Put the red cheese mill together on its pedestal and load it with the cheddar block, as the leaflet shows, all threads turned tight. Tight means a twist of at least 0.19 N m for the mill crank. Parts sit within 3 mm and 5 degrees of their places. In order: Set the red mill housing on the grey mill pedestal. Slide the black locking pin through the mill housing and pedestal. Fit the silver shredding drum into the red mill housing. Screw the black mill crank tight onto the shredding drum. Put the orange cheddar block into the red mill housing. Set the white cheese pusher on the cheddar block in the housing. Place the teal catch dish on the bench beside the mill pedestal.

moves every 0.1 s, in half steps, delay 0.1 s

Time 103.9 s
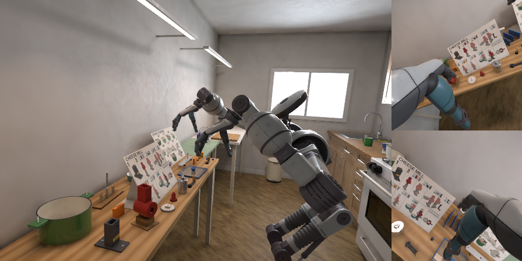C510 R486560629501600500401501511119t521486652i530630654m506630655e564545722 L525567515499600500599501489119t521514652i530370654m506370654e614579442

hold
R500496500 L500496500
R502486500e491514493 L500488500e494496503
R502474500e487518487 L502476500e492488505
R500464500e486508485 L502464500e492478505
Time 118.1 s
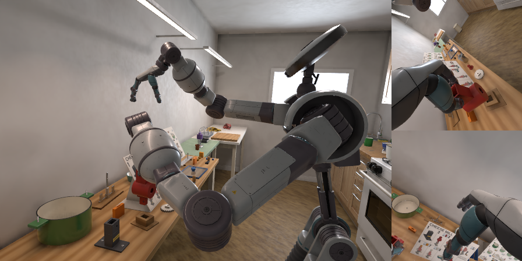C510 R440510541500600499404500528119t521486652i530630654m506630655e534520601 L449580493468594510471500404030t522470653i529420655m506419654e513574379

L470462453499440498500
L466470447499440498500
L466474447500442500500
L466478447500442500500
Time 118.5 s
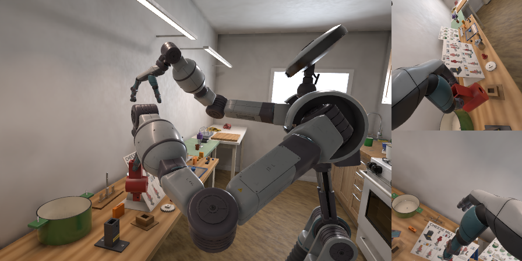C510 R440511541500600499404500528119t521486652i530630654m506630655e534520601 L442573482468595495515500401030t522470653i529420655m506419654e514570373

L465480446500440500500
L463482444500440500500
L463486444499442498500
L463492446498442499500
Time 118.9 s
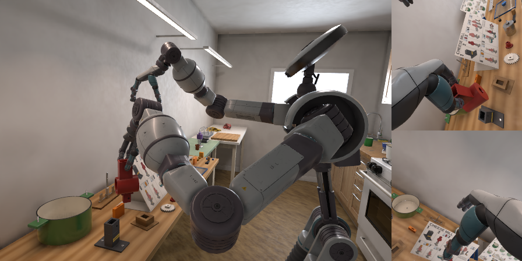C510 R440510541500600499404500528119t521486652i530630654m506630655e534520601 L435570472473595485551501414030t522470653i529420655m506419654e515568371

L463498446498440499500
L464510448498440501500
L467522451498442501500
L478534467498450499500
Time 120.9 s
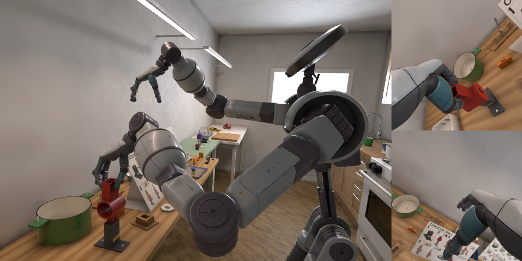C510 R440511541500600499404500528119t521486652i530630654m506630655e534520601 L426586457492595471596499471030t521470653i529420655m506419654e515574376

L502518499
L502508499
hold
hold
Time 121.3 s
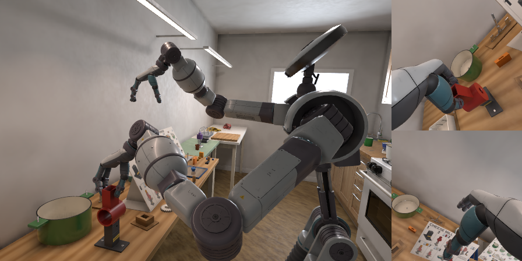C510 R440510541500600499404500528119t521486652i530630654m506630655e534520601 L426592457492595471596500471030t521470653i529420655m506419654e517577375

Lt503470491m500509497
hold
Ri499500500m500492500
Ri496500500m500468494
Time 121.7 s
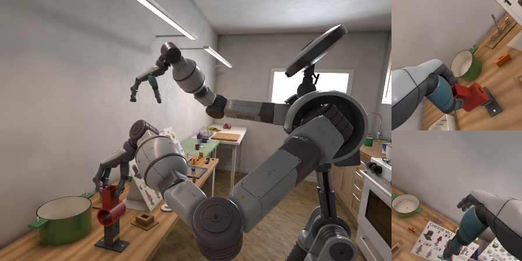C510 R440511541500600499404500528119t521486652i530630654m506628654e534520601 L426592457492595471596500471030t521470653i529420655m506419654e517577375

Ri493500499m501439471
Ri493500499m502438446
Rm502463453
hold
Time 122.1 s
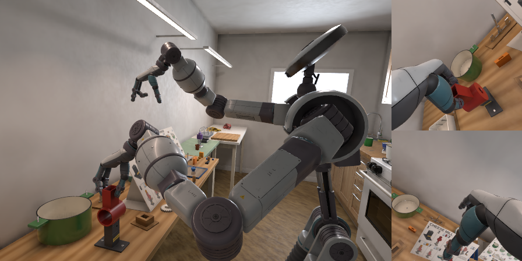C510 R440511541500600499404500528087t521486652i522629653m508557605e534520601 L426592457492595471596499471030t521470653i529420655m506419654e517577375

Rm501497491
Rm501499493
hold
Rt500501500i500495501 L500502500t502473492i500519494m500508497
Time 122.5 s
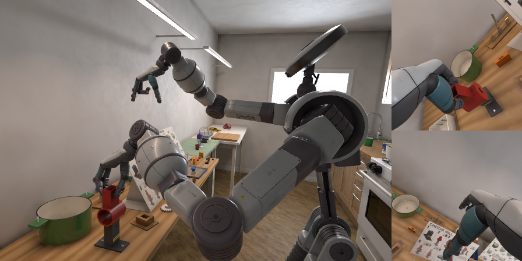C510 R440511541500600499404500528085t521486652i521629653m509554593e534520601 L426592457492595471596499471030t521470653i529420655m506419654e517577375

R509516516498502501500t500504501i500489502e518498526 Lt501487498i500509498m500504499
R519538538496504501500t500507501i500487501e537506556 L500500500t501500500i500499500m501500500
R532564566494506502500t500509501i500488501e553536574 Lt500501500m500499500
R539584582494506502500t500510500i500490500e565564579 L501500502i500499500m500499500
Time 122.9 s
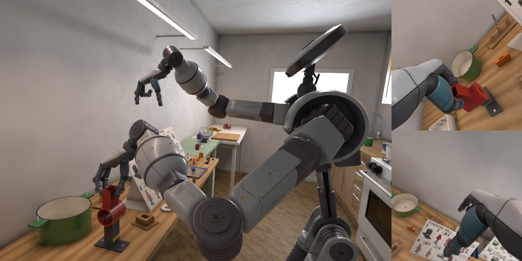C510 R443516546499600498405500530073t522492653i522616654m509554593e538520606 L426592457492595471596499471033t522471654i529418655m506418654e517577375

R543588590493508504500t500510500i500490500e575572580 Lt499500500m500499500
R545588589493508504500t500510500i500489500e583570576 Lt500501500i500499500m500498500
R544592587492508502500t500511500i500489500e587568570 Lt500504500i500494500m500494500
R544590587492508502500t500511500i500489500e592560565 L500496500t500508499i500490499m500491500
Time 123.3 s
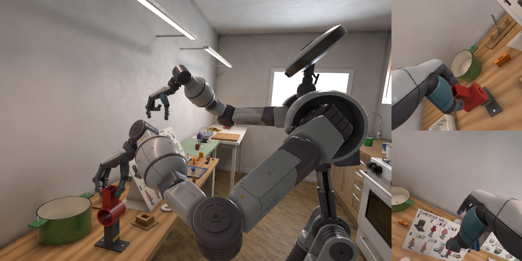C510 R453538567496600493407499536051t522507653i522601655m509554593e558538627 L426592457492595471596499471038t521474654i529416655m506415654e517577375

R545592589492508502500t500511500i500495500e597556561 L501488504t500509499i500488499m500490500
R543594590494508502500t500511500i500496500e602552556 L503474510t500507500i501490500m500491500
R542594588494508502500t500501500e602546549 L504456515t500503500m500494500
R544592587492508502500t500508499i501487498m500500498e605538546 L504442520
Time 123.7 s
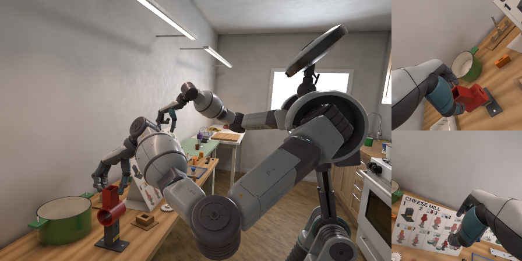C510 R462557586493599489409499542035t522518653i522594655m509554593e579549639 L427586459492595471596500471059t521483653i530403655m506403654e515575377

R544596587492508502500t499500500i500499500m500500501e608532541 L515430531505508503500t500499500
R542594588493508504500t500504500m500500501e606526536 L529414548515518508500
R544590585493508504500e605518530 L544414564522526512500
R545598583492508502500e601512525 L560438578526530511500
